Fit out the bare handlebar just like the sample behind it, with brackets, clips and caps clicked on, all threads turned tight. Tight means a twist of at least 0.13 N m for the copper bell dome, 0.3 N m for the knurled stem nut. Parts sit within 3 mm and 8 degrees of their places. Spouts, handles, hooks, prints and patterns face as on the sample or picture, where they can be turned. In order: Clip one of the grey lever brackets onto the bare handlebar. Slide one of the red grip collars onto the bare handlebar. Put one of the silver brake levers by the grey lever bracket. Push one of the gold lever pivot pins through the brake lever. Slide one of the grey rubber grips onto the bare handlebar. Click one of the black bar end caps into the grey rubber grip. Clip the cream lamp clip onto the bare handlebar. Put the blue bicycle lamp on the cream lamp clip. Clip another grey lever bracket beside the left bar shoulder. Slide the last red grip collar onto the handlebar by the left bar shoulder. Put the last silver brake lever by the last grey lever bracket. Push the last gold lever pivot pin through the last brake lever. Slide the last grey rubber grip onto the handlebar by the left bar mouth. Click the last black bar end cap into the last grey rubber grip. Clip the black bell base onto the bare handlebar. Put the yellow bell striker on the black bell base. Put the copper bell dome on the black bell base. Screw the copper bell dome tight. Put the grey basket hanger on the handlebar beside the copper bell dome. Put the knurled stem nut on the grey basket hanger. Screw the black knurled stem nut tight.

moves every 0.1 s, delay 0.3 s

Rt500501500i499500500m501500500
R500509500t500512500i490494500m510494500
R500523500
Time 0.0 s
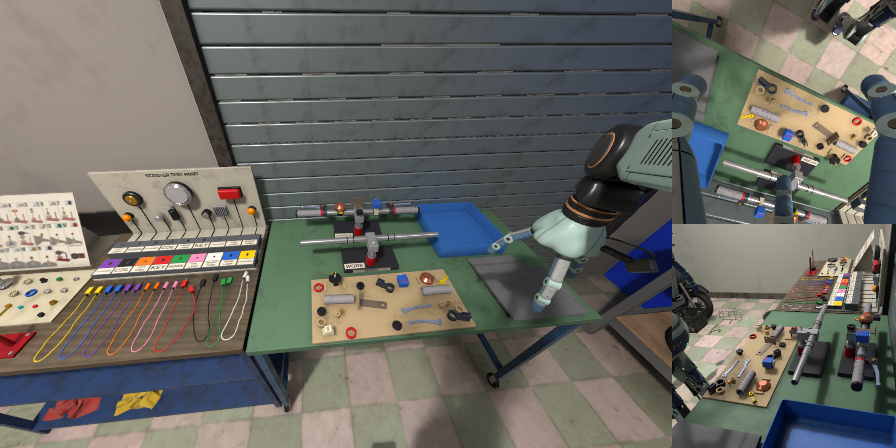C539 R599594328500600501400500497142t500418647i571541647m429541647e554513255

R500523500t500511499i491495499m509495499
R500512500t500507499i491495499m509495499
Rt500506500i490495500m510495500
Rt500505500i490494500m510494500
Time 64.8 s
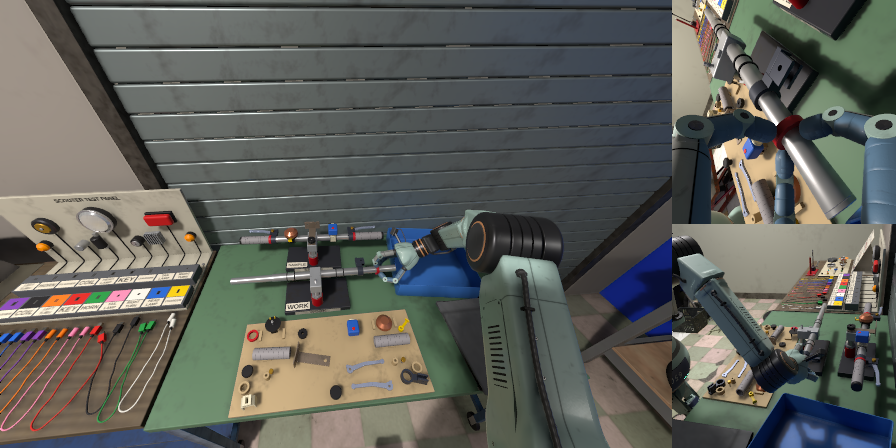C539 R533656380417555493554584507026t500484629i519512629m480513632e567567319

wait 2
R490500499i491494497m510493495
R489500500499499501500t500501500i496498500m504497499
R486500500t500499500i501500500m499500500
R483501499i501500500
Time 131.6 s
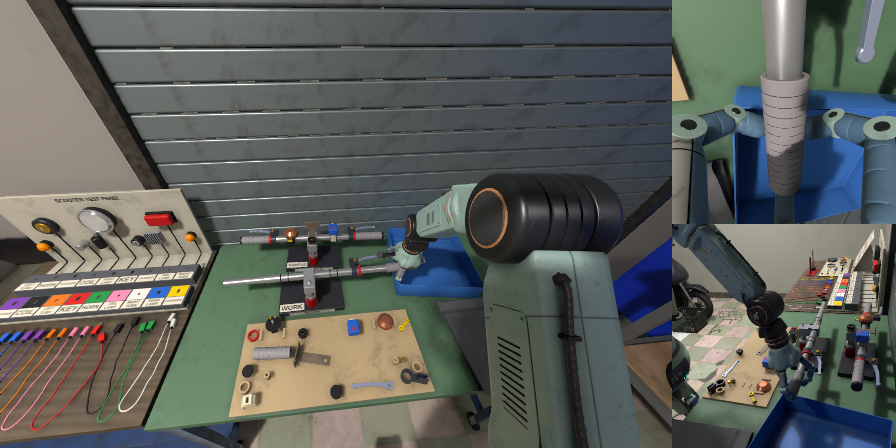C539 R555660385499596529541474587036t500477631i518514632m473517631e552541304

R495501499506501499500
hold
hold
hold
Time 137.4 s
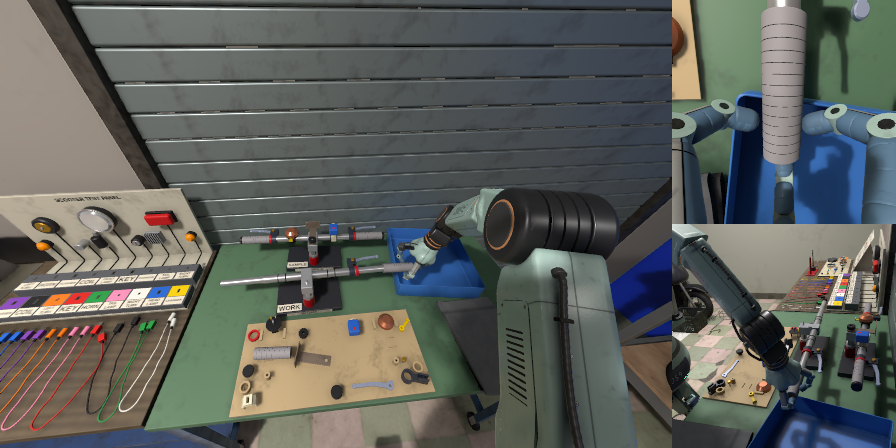C539 R562660385469594511538502592038t500467633i522513632m481511633e565549310

hold
Rt500506498
Ri489493493
hold
R499500499501500501500
R498500499508499501500
R497499499516499502500
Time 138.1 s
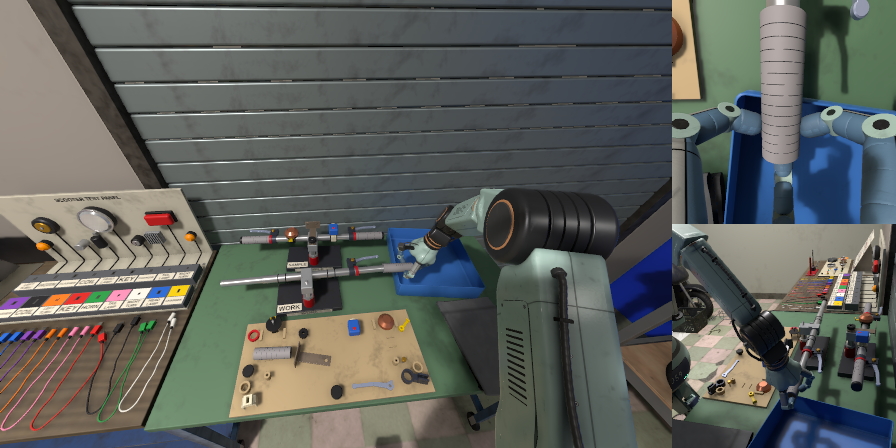C539 R562661385469594511538502592032t500472632i519511631m481510632e565549310

R496499499519500503500
R495499499520500503500i489493492
R494499499520500502500i489492492
R494499499520500502500t500504499
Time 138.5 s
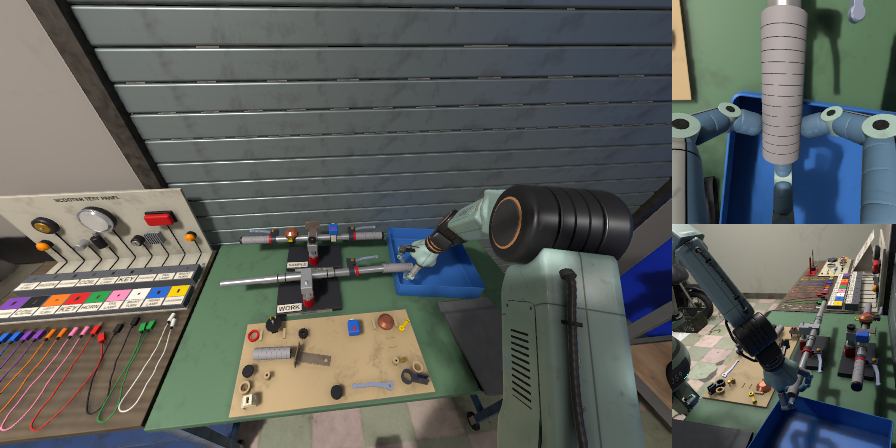C539 R561661385467592521538492592032t500473631i519512632m480510632e565546308

R493498499520500502500m514494492
R493498499521500503500
R492499499520500503500
R492499499520499503500
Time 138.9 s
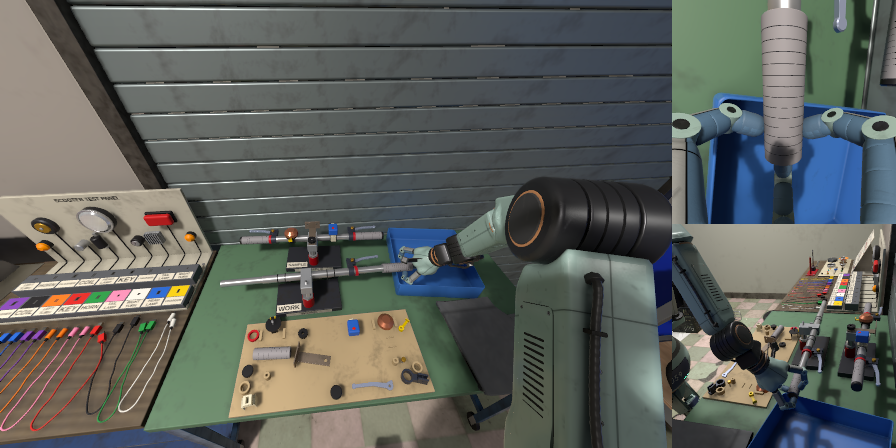C539 R560660386464581546539468586032t500474631i518513632m479511633e566542304

R491499499521499502500
R492498499520500502500
R492498499513500502500
hold
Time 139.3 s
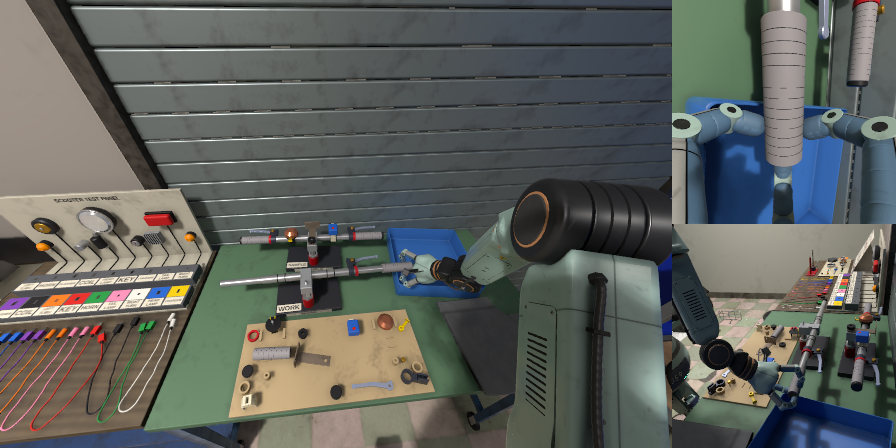C539 R560660386462563567540446574033t500474631i517514632m478511633e568544305

hold
hold
R492500498493499500500
R491501498485499499500
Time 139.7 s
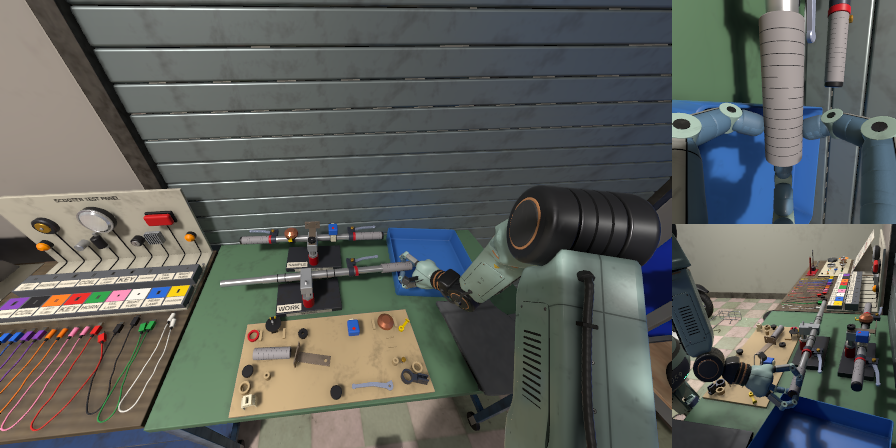C539 R559659387461550578542434563033t500474631i517514632m478512633e570547307

R491501498481499498500
R492500498480499498500
R492500498480499498500
R492501499480499498500t500505497i492491494m516491491
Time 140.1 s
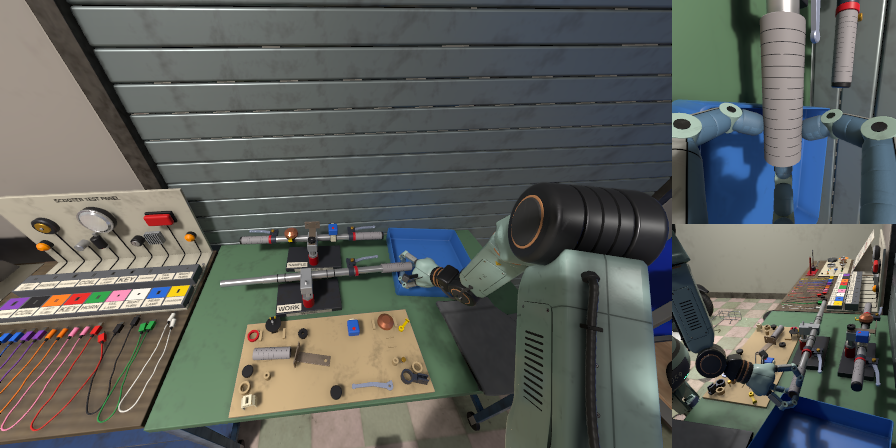C539 R559659387462555574541439567033t500473632i517513632m478512633e568545305

R492501499480499498500
R492501499479499498500t500506496
R491501499479499498500
R491502498479499498500
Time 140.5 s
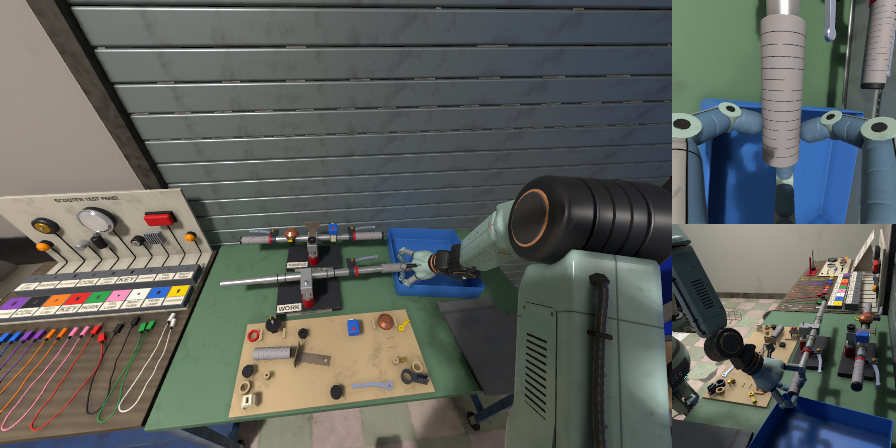C539 R559660386464577553539461583034t500472633i516514630m478514633e565542303

R491501497479499499500
R492501497480500499500
R492502497487500499500
hold
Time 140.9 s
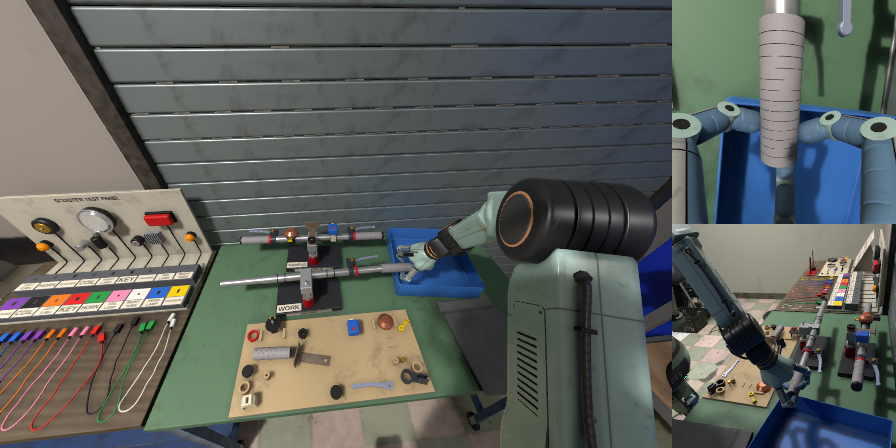C539 R559660386467590529538485591034t500471634i515513629m478514632e563544306

hold
R499500499500500500500
hold
hold
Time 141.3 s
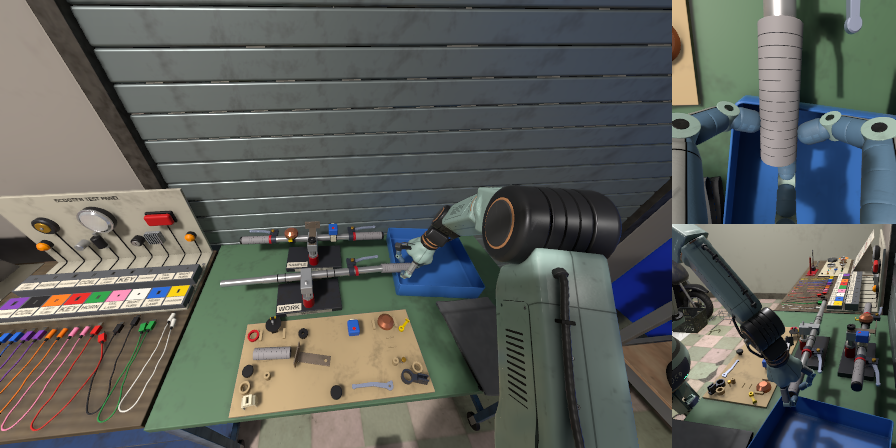C539 R559660385469594513538500592034t500471634i515513629m479516633e563548309

R497500499
R500500500500500500500
hold
R499500499i492494496m513491492
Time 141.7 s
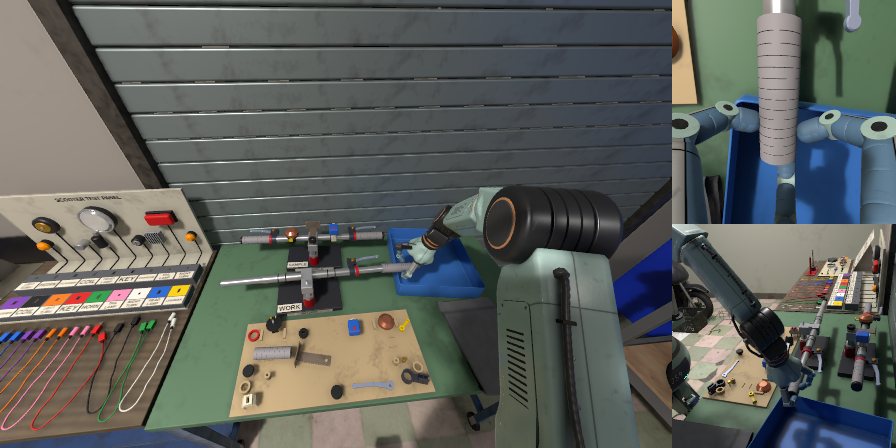C539 R560660386469594514538499592034t500470634i516512629m480514633e563548309

hold
R500500500500500500500
hold
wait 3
Rt500505497i495497497m507495496
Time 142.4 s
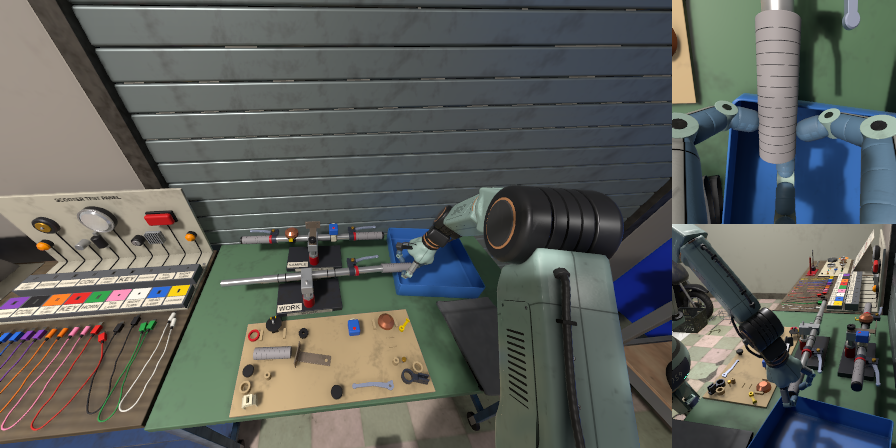C539 R560660386469594514539499592034t500469634i517511630m481513633e564548309

Rt500501500i499500500m501500500
Rt500498502i502501500m498501500
Rt500496505i504502500m496502500
Rt500496505m496502500
Rt500499502i504502500m496502500
Rt500501498i507504503m494503501
Rt500503495i507503504m495502501
Rt500502496i506503504
Ri504501502m498500500
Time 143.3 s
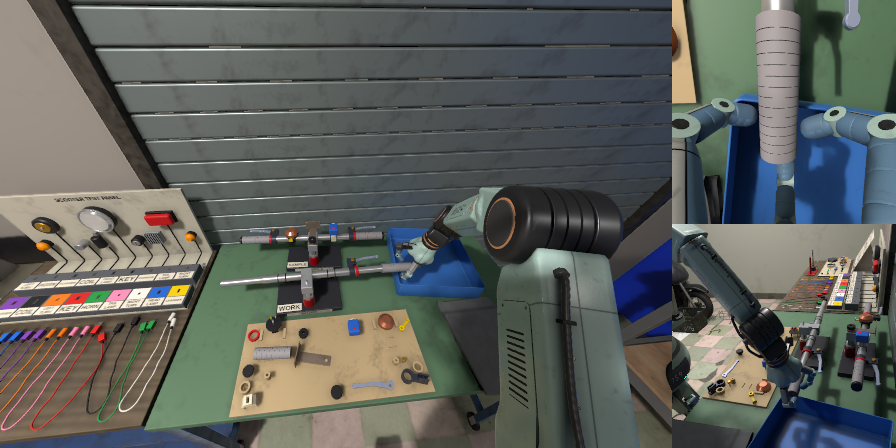C539 R560660386469594514539499592042t500465639i521513630m476516633e564548309

Rt500500499
hold
R501498499498500498500
R505495498494500493500
R509493498493500488500
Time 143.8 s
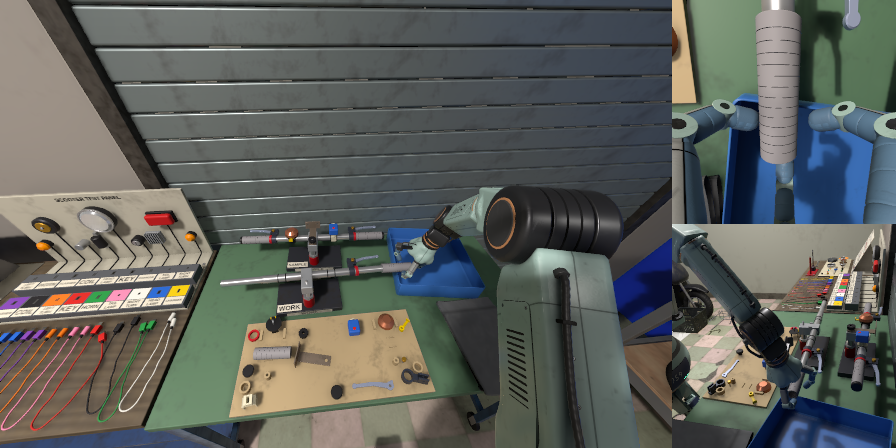C539 R560660386469594514539499592049t500468634i528516634m472517634e564548309

R513492500494501485500
R516490501495501484500
R518490501496501485500
R516491501497501488500t500499500
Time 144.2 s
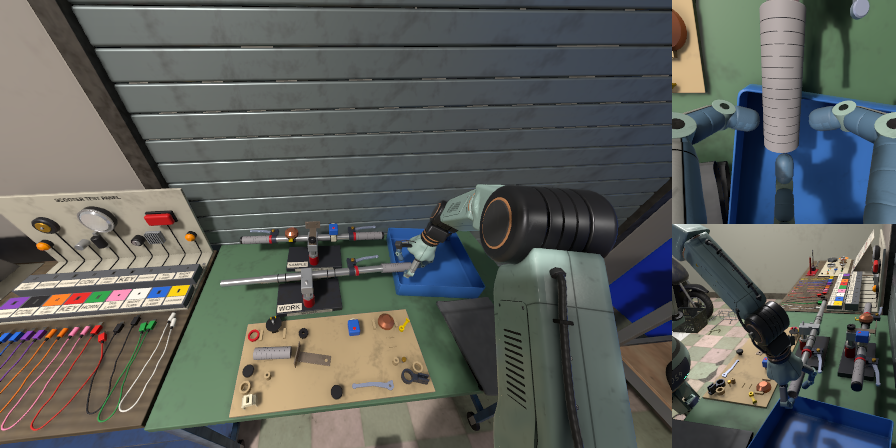C539 R562658385479597508539501592049t500468634i528516634m472517634e562548310

hold
hold
hold
R500500500
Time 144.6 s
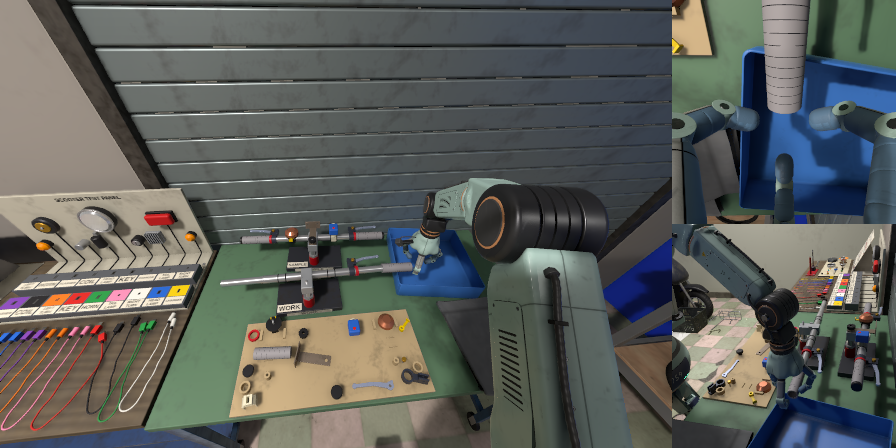C539 R570654385498600503540499592049t500468634i528516634m472517634e559547310

R499499500
R492491499
R485482498
R488485498
R496494499
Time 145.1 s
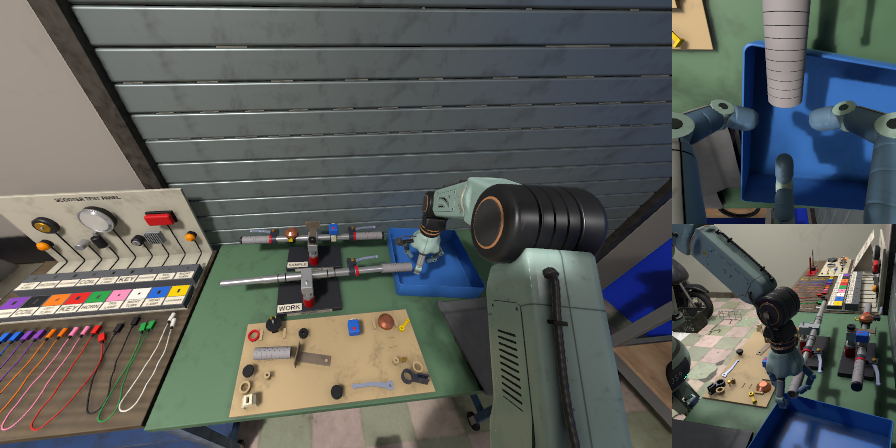C539 R570653385501600502540498592050t500467634i528516634m472517634e559547309

hold
hold
R498508500501499506500t500499502i502501502m498500502
R496516500503498512500
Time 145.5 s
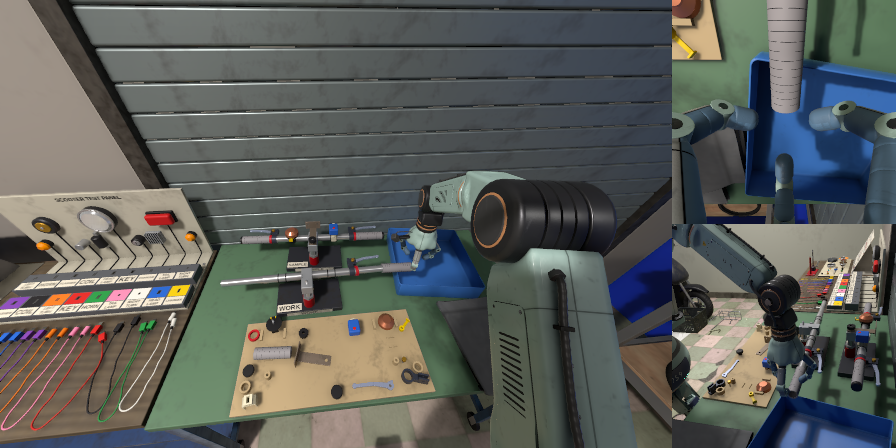C539 R566648384501600502540498592050t500467634i528516634m472517634e557544307

R497519500504499515500t500499501
R497518501504499516500
R496517501504498515500
R496518501504499514500
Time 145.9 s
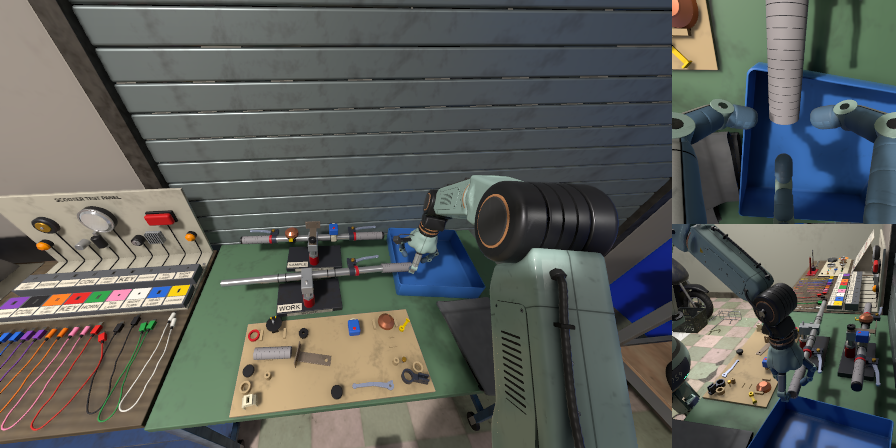C539 R565653385489599504539500592053t500466635i530517635m470517635e559545308

R498511500
R500504500501500503500
hold
hold
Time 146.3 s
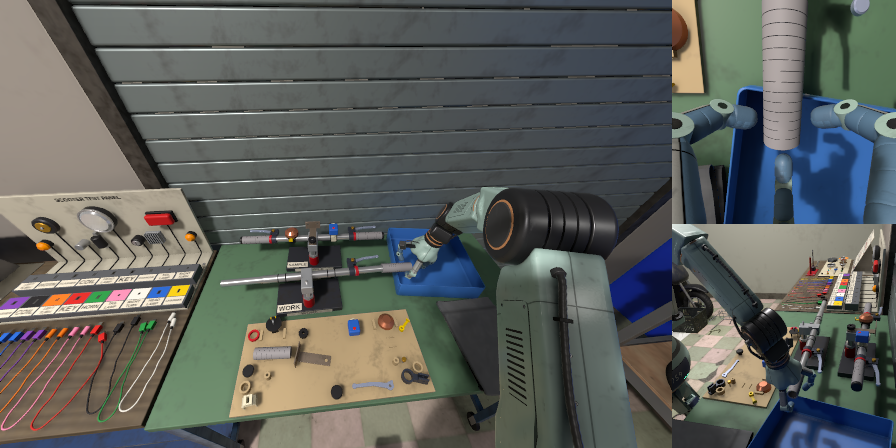C539 R563660385469595509537503593053t500466635i530517636m470517636e565550310

R496500499t500505498i496498497m505498497
R492501499t500506498
R493501499t500505498i496498497
R497500499i497498499m503498499
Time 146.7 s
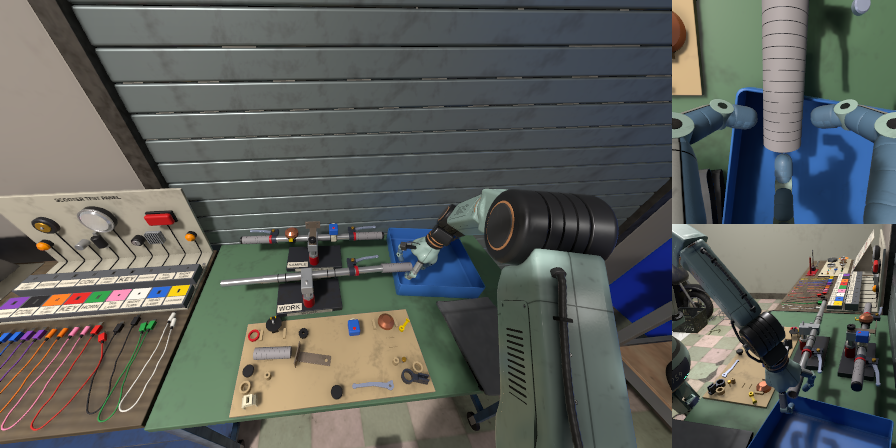C539 R563660385468594510537503593053t500466635i530517636m470517636e566550311

Ri495497500m505497500
R500500500
Rt500496501i496498500m505497500
Ri499500500m505497500
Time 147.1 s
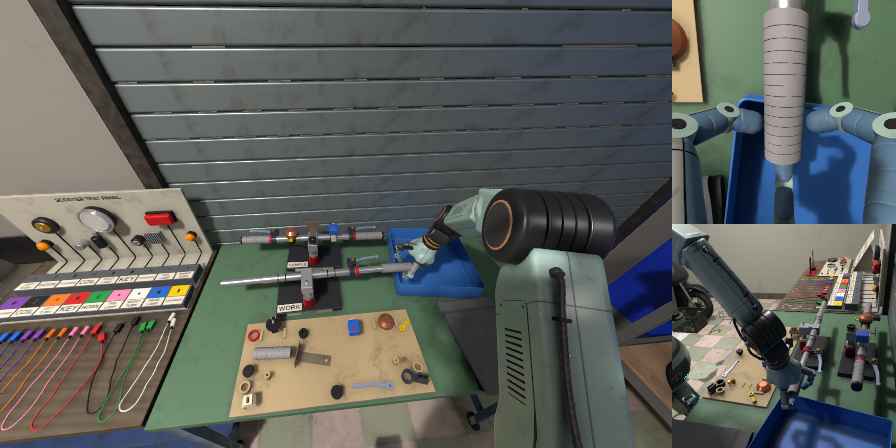C539 R560660385468594510537503593042t500471633i525515633m475515633e564550311

Rm505497500
Ri499499499m501499499
Rt500503498i495497497m504498497
Rt500507497i491494495m508495494
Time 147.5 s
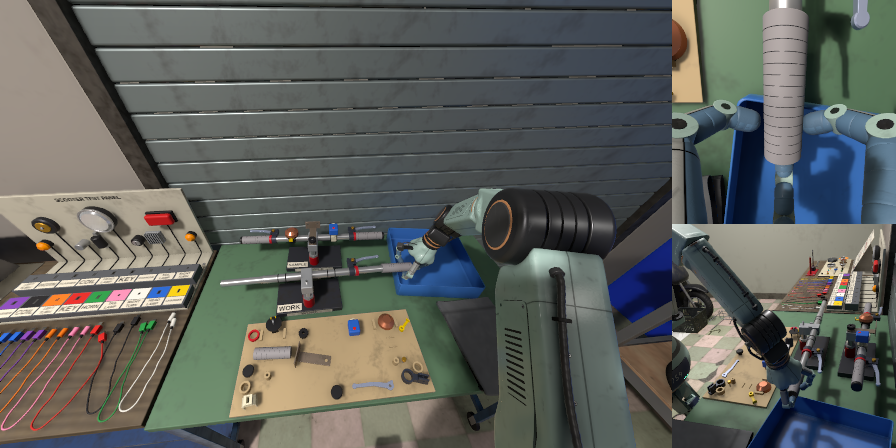C539 R560660385468594510537503593038t500468634i522513633m480512633e564550311

Rt500510495i487492492m513493491
Rt500508497i487493493
Rt500505498m513494492
hold
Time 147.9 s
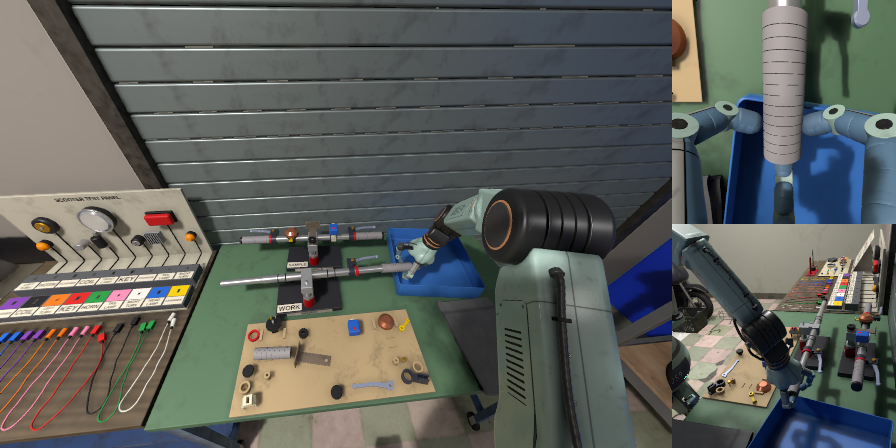C539 R560661385468594510537503593033t500472632i521512632m480511633e564550310

hold
Ri488493493
R499500499501499500500t500507497i486492491m515492490
R497500499508499501500t500512494i480488485m521489484
R496500499515500503500t500512493i479488484m522489483
R496499499519500503500
R495499500520500502500t500512494m523489482
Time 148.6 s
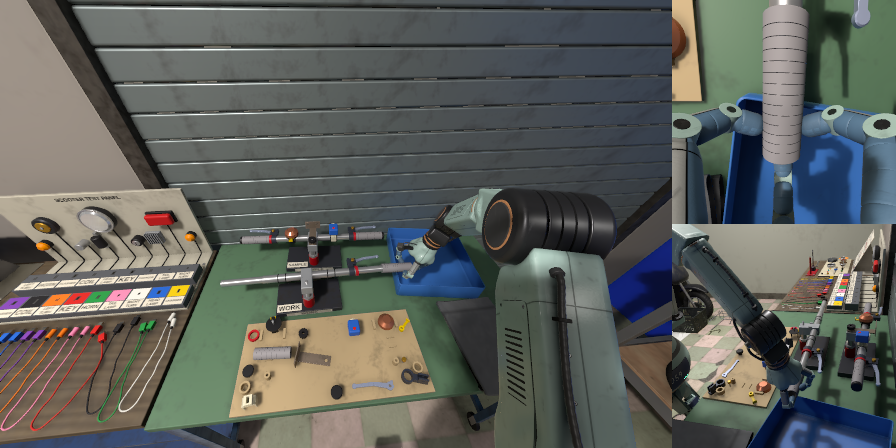C539 R560661385468594510536503593032t500473631i520512632m480510632e564550310

R495498500520500502500i480486483
R494499499520500503500
R494499499520500503500
R493499499520500503500
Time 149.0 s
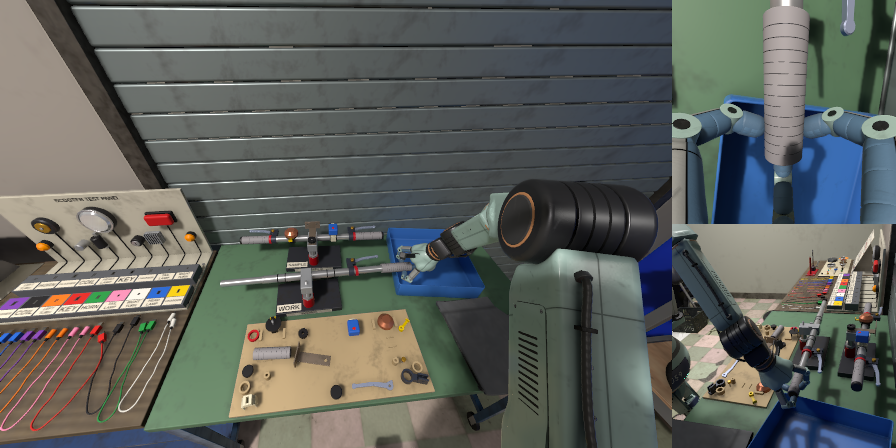C539 R560660386465587536537478590031t500475630i519513632m480511632e565544306

R492498500521500503500
R492498500521500503500
R492498500521500503500
R492498500520500503500
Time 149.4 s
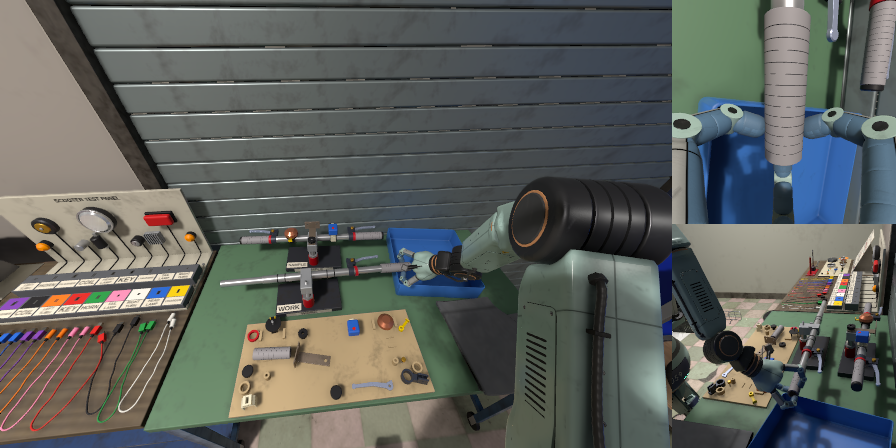C539 R559660386462572559538454580031t500475630i518513632m480510632e566542304

R492498499513500502500
R493498499
hold
hold
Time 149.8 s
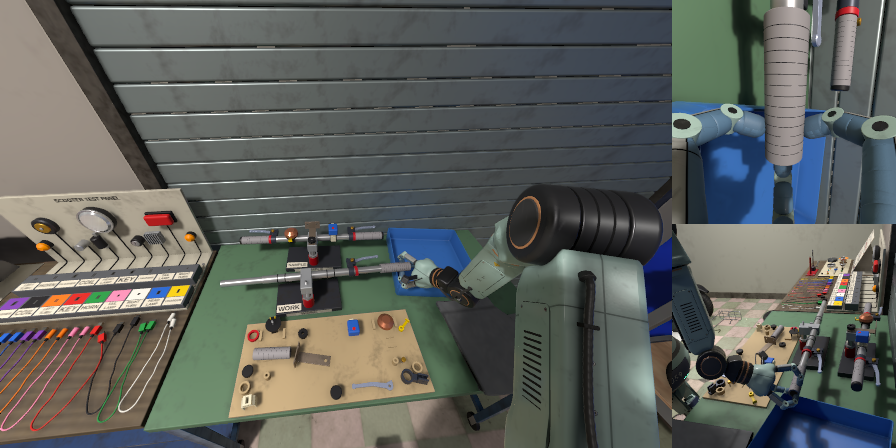C539 R559659387461552576540436565031t500475630i518514632m480510632e569546306

R493499499493499500500
R492499499485499499500
R492499498481499499500
R492500498480499499500
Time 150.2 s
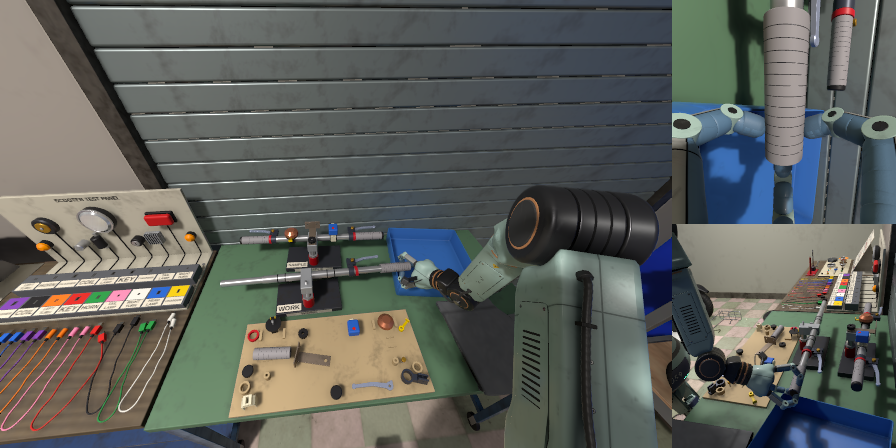C539 R559659387461551576540435564031t500475630i518513632m480510632e569547307

R491500498480500498500t500512492i481487485m522488483
R491500498480500498500
R491500498480499499500
R491500498480499499500
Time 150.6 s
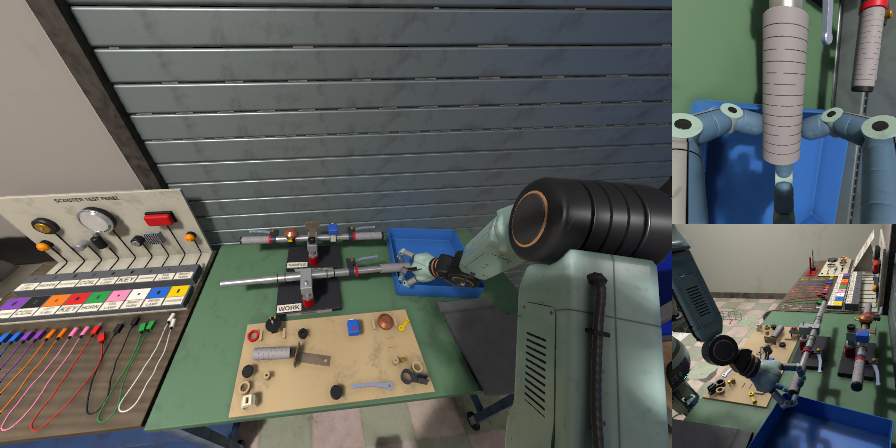C539 R559660386462572559538454580031t500474632i518513631m481511631e566543304

R491500498479499498500
R492500498479499498500
R492500497479500498500
R492501497480500498500
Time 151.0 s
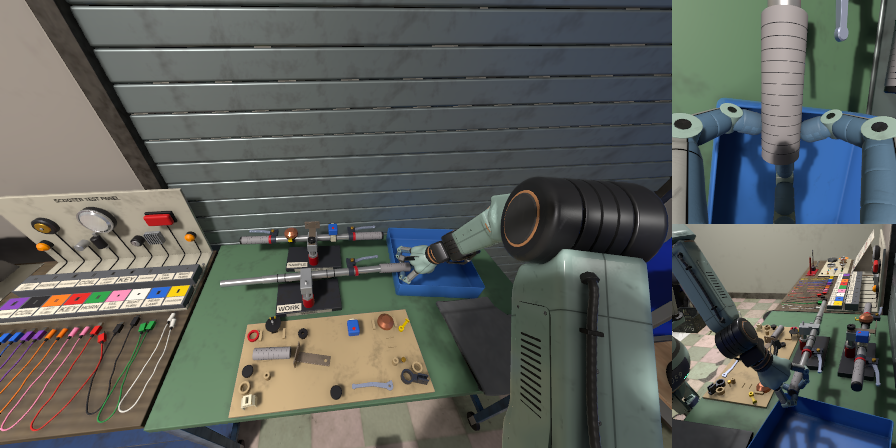C539 R558660386465586537537477590030t500474633i517513630m481512631e564543304

R493501497486500499500
hold
hold
R492501498506499502500
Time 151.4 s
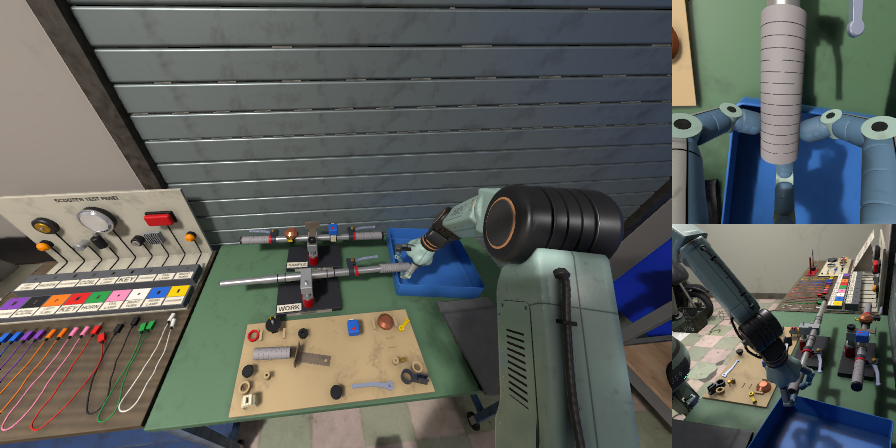C539 R558660385468594513537500593030t500473633i517513630m481511631e563548309

R492501498514499503500
R491500498518500503500
R491500498519500503500
R491499498519499503500
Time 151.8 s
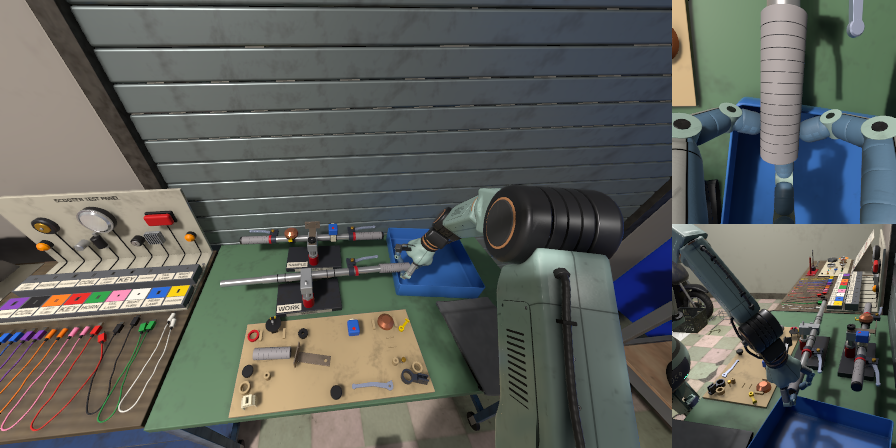C539 R558660385468594515537498593030t500473633i516513630m481511630e563548309

R490499498519499503500
R490499498519500503500
R490499498520500503500
R490498499520499503500
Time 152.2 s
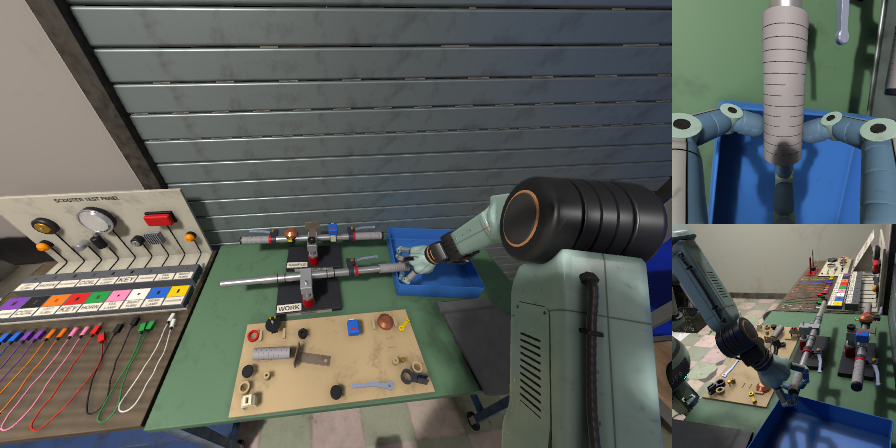C539 R558660386464583542537471588030t500474631i515515631m480511631e564542304

R490498499521499503500
R489498499521500503500
R490498499520500503500
R491498499513500502500
